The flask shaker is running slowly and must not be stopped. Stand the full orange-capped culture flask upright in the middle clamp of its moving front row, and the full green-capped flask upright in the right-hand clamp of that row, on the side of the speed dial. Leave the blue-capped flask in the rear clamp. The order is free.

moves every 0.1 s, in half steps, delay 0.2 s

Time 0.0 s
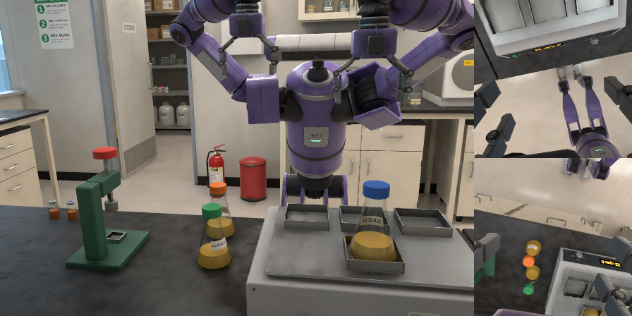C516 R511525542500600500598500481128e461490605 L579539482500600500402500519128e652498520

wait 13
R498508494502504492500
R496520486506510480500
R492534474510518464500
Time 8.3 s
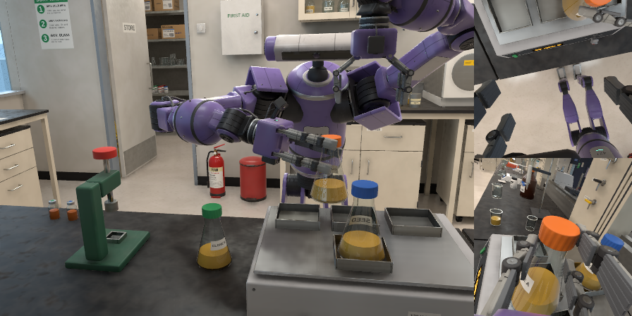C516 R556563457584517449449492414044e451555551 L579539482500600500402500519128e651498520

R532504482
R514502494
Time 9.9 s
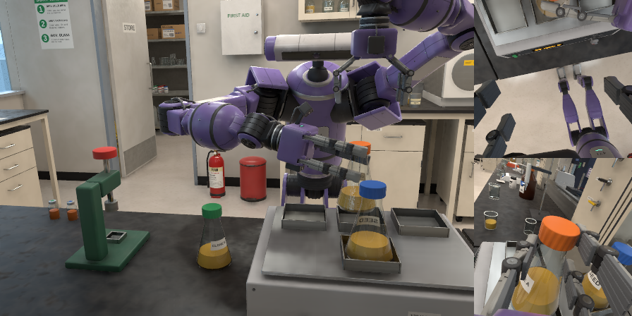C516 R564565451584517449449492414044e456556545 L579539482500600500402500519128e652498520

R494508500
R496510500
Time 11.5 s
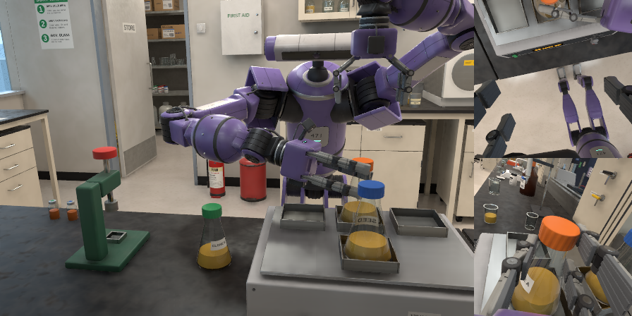C516 R567574451584517449449492414044e457562544 L579539482500600500402500519128e652498520

hold
hold
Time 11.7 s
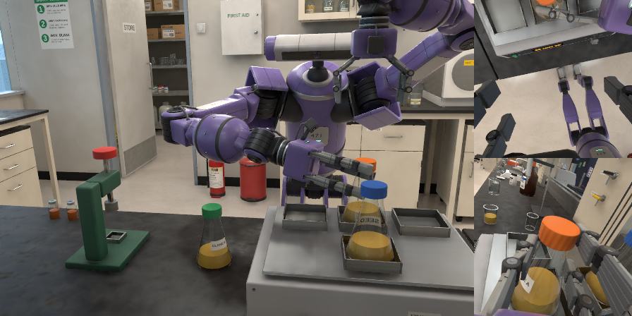C516 R568574451584517449449492414044e458561543 L579539482500600500402500519128e652498520

hold
R496500500500500500540
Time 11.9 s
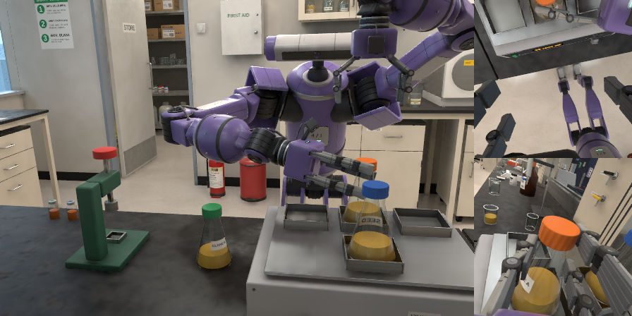C516 R568574451584517449449492414044e458562543 L579539482500600500402500519128e652498520

R494500502500500500540
R490500502500500500540
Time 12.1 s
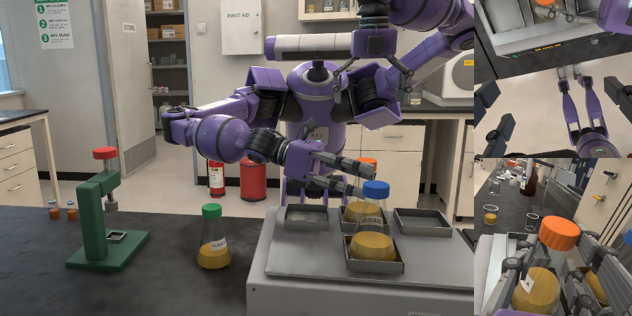C516 R568574451584517449449492414044e458562543 L579539482500600500402500519128e652498520

R490500502500500500540
R488498504500500500540e494494506
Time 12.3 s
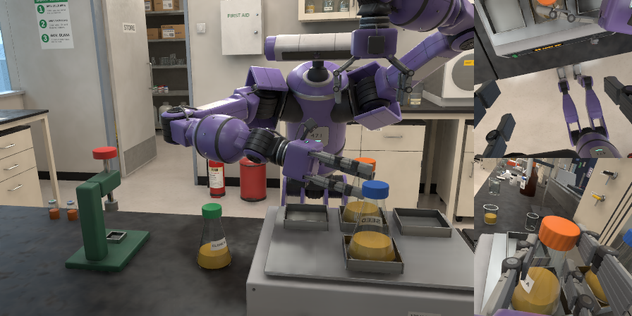C516 R567574451584517449449492414048e457562544 L579539482500600500402500519128e652498520

R484498506500500500540
R474500512500500500523
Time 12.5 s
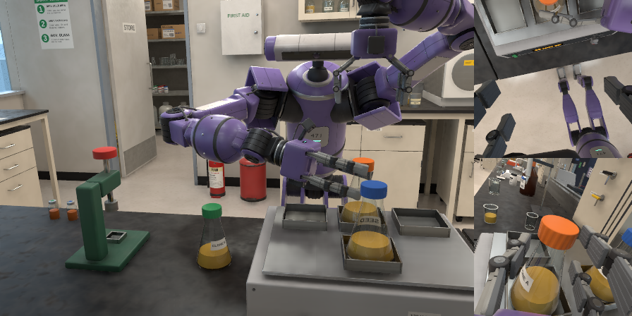C516 R566574451584517449449492414081e457561545 L579539482500600500402500519128e652498520

R464504520
R446498529
